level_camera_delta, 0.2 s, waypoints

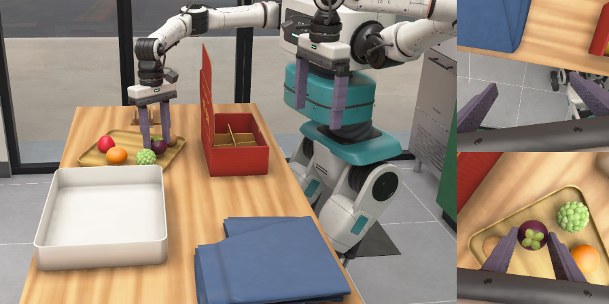R -184 642 1475, 7 100 -7, -76 0 -65, 53. L 209 443 1198, 0 100 0, -44 0 90, 128. Base. Camera 691, 1 41 91, 100 -3 0

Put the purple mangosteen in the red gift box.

R500410510500499500499 L501500499 B500500500
